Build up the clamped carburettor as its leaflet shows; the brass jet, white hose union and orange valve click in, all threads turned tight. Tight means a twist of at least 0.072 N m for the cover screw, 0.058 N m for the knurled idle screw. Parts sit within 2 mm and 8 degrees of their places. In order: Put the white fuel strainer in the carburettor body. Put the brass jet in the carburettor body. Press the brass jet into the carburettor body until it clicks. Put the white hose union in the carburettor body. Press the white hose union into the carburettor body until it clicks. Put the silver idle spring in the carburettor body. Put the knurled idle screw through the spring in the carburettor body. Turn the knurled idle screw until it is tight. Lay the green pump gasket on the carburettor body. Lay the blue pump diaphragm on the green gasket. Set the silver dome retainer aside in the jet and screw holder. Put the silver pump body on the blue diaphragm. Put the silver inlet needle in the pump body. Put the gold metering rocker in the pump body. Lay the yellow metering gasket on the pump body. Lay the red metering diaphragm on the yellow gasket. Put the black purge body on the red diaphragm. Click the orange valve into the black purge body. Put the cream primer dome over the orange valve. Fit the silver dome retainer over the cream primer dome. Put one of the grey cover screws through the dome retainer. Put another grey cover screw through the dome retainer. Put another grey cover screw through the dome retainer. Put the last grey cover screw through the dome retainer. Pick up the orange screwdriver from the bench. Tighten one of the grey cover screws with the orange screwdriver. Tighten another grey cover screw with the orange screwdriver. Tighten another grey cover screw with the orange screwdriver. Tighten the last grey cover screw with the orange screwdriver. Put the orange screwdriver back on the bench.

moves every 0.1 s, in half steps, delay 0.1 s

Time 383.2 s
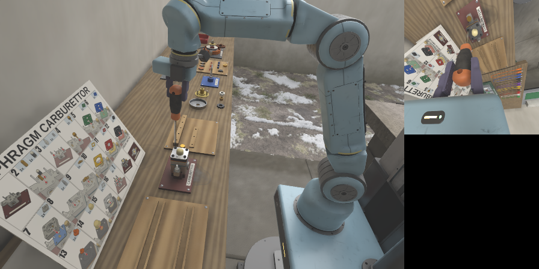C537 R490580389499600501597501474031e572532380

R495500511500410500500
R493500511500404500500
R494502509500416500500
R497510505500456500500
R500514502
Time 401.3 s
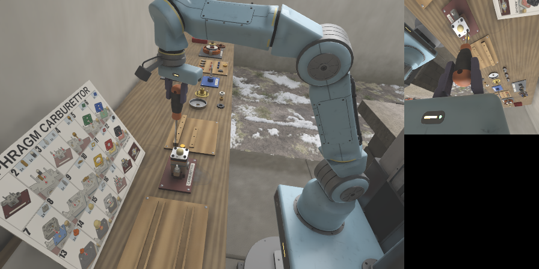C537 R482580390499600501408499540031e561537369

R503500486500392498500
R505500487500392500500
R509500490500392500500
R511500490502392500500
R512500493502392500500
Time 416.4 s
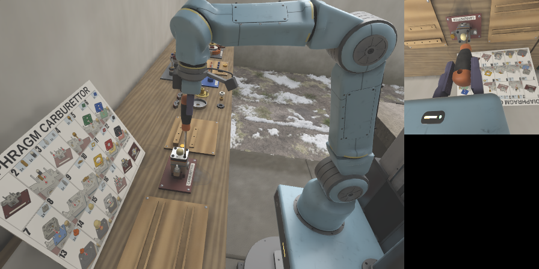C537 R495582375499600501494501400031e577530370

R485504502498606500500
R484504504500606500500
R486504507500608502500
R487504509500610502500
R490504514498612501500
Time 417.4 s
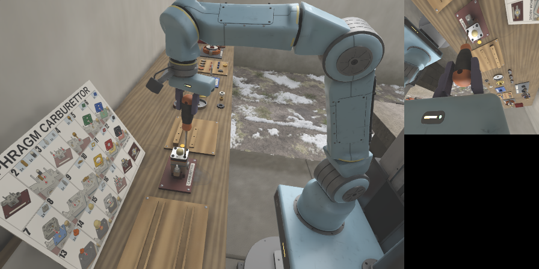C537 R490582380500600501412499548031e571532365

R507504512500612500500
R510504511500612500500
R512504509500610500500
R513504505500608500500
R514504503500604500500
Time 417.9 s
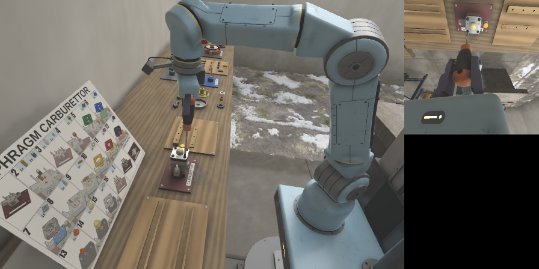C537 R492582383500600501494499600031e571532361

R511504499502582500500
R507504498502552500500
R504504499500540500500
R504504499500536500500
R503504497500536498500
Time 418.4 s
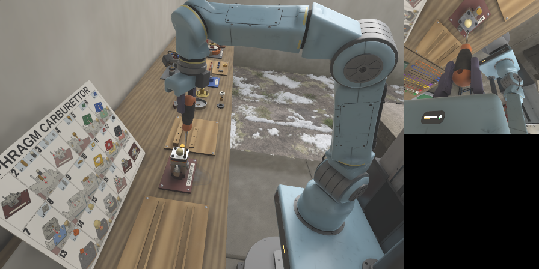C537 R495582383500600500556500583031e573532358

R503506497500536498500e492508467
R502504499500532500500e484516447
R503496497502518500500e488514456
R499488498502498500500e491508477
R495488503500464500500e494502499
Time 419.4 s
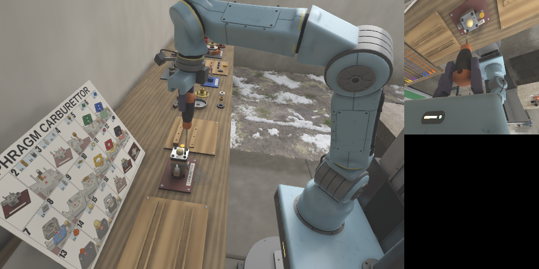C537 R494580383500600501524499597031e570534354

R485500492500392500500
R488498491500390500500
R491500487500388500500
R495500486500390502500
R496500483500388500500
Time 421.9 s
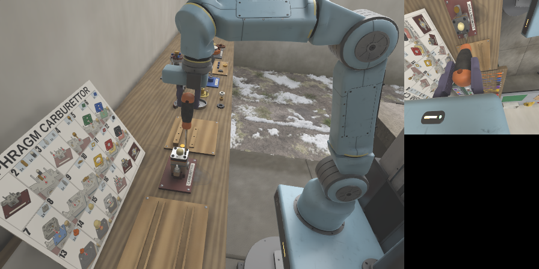C537 R498580380500600501600500499031e579529373

R491500510500406500500
R494504507500428500500
R497512503500468502500
R500514502
R500508500500500500500
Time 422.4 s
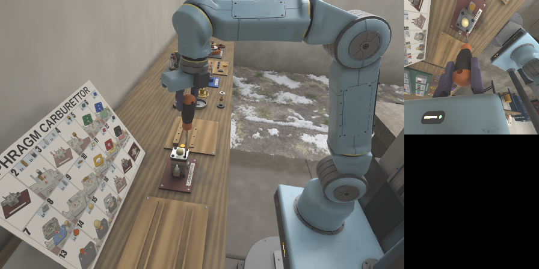C537 R496581383500600501579500562031e578529375

hold
hold
hold
R505504497500542500500
R508504492500582500500
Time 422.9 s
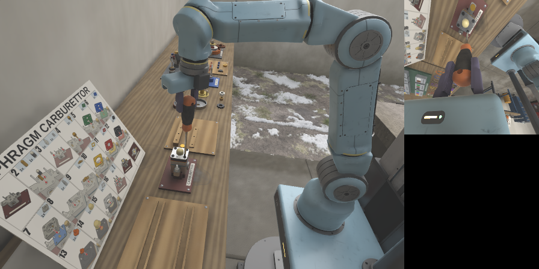C537 R496582383499600501578500562031e578529375

R507504487500598498500
R505504487500602498500
R503504486498602500500
R501504486498604500500
R498504485500602500500
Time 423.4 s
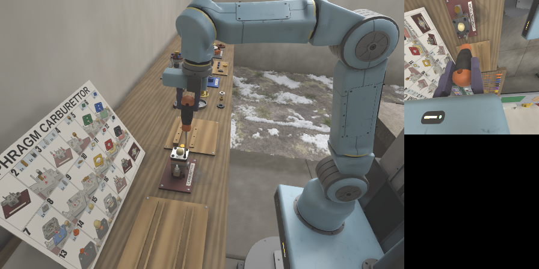C537 R498582380500600501600501491031e580529373

R496504484500600500500
R493504486498602500500
R491504487498602500500
R488504489498602500500
R487504493498602500500
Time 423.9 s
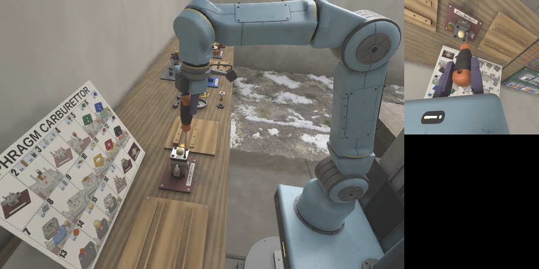C537 R497582376500600501544501410031e579529370

R485504494498604500500
R484504496500606500500
R484504500500606500500
R484504504498606501500e483508484
R486504507498606501500
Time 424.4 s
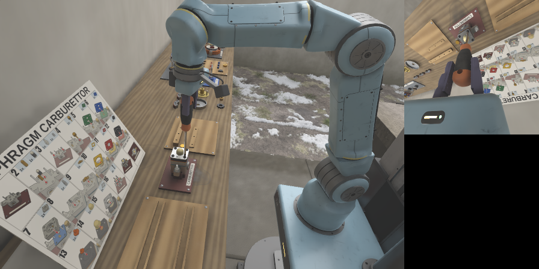C537 R493582375500600501452501412031e575530368

R486504507500608500500
R487504511500612500500
R490504514500612502500
R494504515500612502500
R496504516500612502500
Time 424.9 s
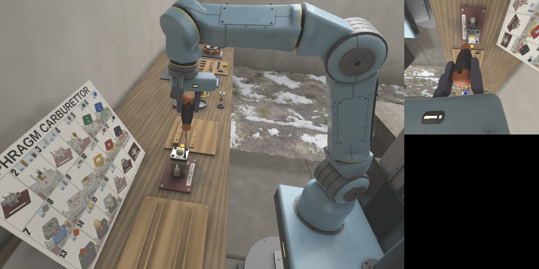C537 R490582378500600501400500493031e571532364

R498504516500612500500
R502504515500610500500
R505504514500612500500
R509504513502612500500
R510504509500610500500
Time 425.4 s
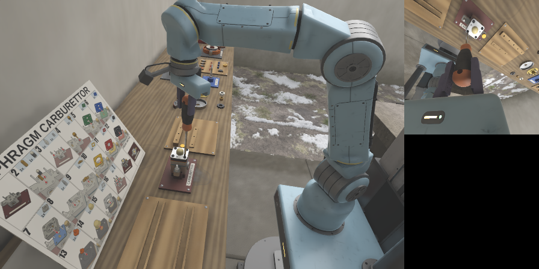C537 R491582382500600501442499582031e570533361

R513504507500612500500
R514504503500608500500e507500473
R514504501500604500500
R511504499500588500500
R509504496500572500500
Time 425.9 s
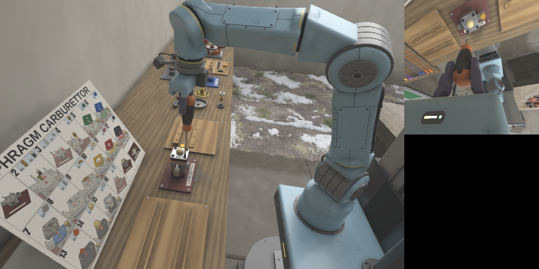C537 R494582383500600501538499593031e571533355

R507504496500566500500
R505500495500550500500e495510470
R502492499
R498486500502488500500e493506488
R493490502500452500500e495500503
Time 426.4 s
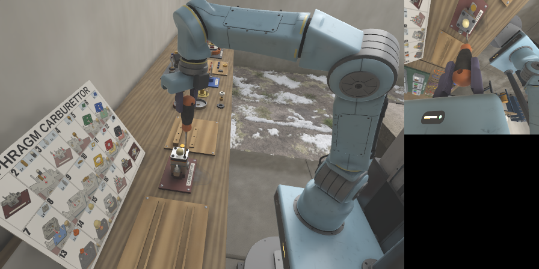C537 R496581383500600501577499564031e571535350

R489498501500428500500e496496517
R489500503500412500500
R487498501500398500500
R484498496500390500500
R485500494500386500500
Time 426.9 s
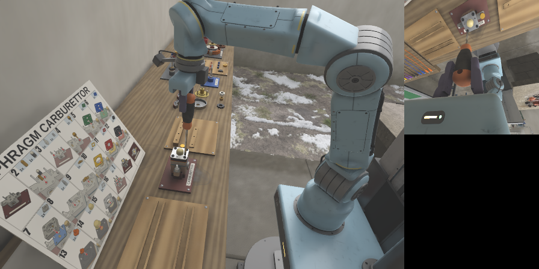C537 R493580383500600501519499598031e570534354

R487500493500388500500
R488498489500386500500
R491498485500388500500
R496500484500386500500
R498500485500388500500
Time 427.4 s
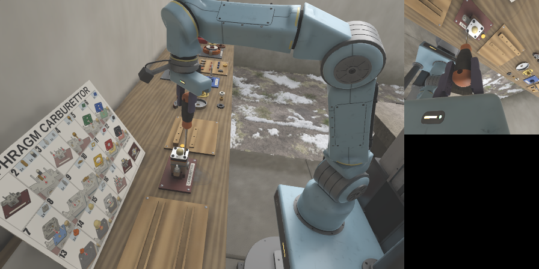C537 R490580381500600501423499564031e570533360

R501500486500388500500
R504500484500388500500
R508500485502390500500
R510500486502392500500
R513500491500394500500
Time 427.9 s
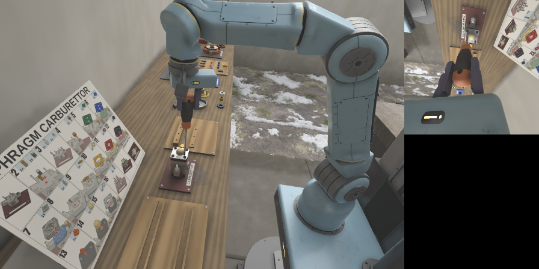C537 R491580377499600501407500464031e572532364

R514498493500392500500
R515500498500396500500
R516500500502394500500
R514500501502396500500
R514500503500398500500
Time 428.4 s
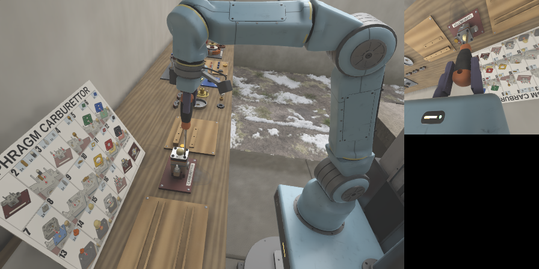C537 R494580375499600501478500402031e576530367

R513498507500400500500
R512498511502400500500
R510500511502402500500
R505500512500402500500
R505498514500400500500
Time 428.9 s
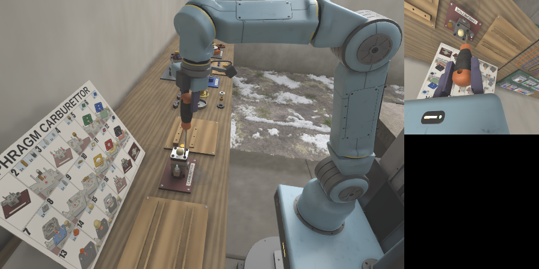C537 R497580377500600501566501425031e579529370

R503498513500402500500
R499500514500402500500
R497500514500402500500
R495500511500404500500
R493498511500406500500
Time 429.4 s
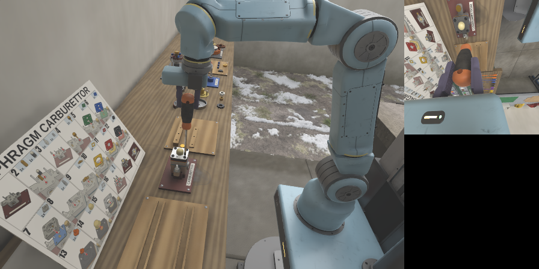C537 R498580381500600501600500508031e579529373

R491502510500416500500
R495510505500450500500
R498516501
hold
hold
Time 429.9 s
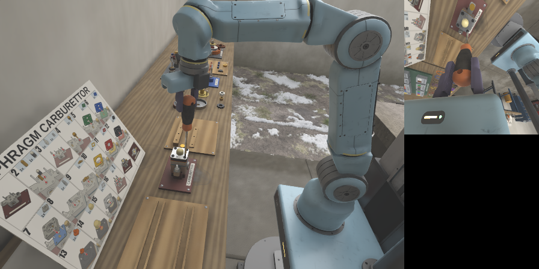C537 R496582383500600501579500561031e578529375

R500504500500508500500
R505504495500542500500
R508504492500578500500
R507504487500596498500
R505504487499600498500
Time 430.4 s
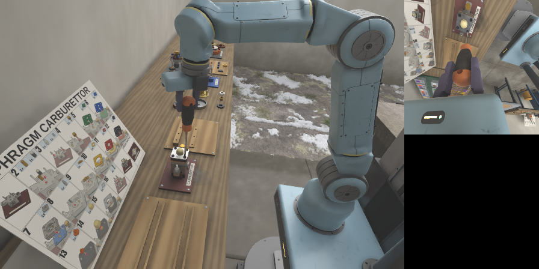C537 R497582382499600501593500536031e579529374

R503504486500598500500
R501504486500598500500
R498504485498600500500
R495504486498602500500
R493504486498600500500
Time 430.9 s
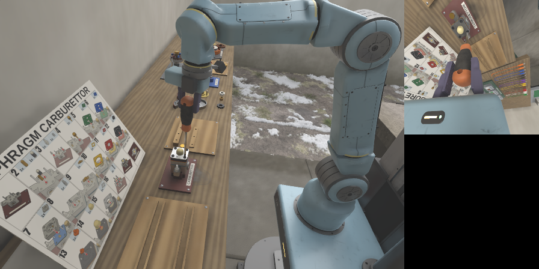C537 R498582378500600501585501447031e580529372

R491504487498602500500
R488504489498602500500
R488504491498604500500
R485504494498602500500
R484504496498604500500
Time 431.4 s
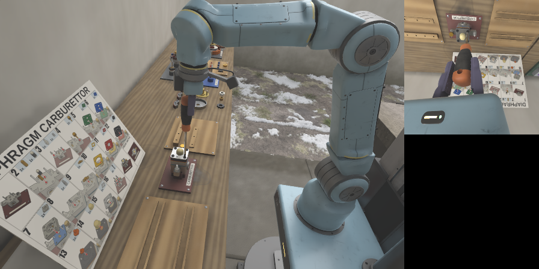C537 R496582375499600501508501400031e578529369

R484504500498606500500
R485504502498606501500e484508482
R484504506500606502500
R486504507500606500500
R487504511498610501500
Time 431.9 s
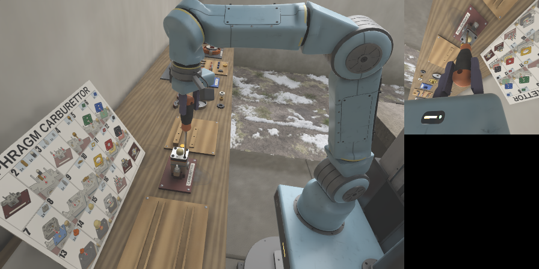C537 R492582376500600501422500437031e573531365

R490504514500612502500
R494504515500608502500
R496504516500610502500
R498504516500610500500
R502504515500612500500
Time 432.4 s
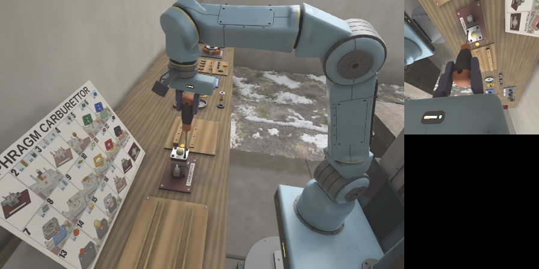C537 R490582379500600501405499532031e570533362

R507504514500610502500
R509504513500610502500
R510504511500612500500
R513504507500612500500
R514504503500612500500
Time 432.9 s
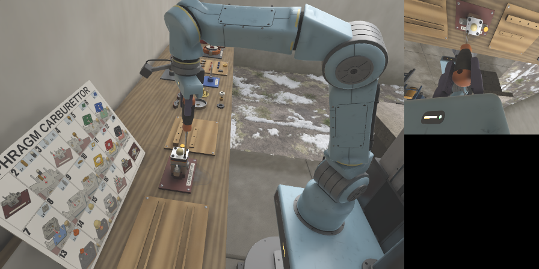C537 R492582383500600501478499598031e570533359

R514504501500608500500
R511504499500588500500e501504471
R509504496500568500500e500504473
R507504496500560498500
R507504496500556500500e495508472
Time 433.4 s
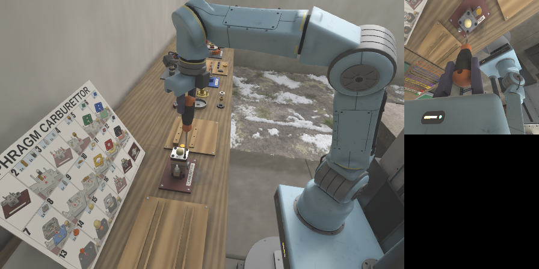C537 R495582383500600501560500580031e571534353

R503496497500534500500
R500488498500506500500e492506484
R495488503500468500500e491504496
R491494504500436500500e495498513
R489498503500418500500
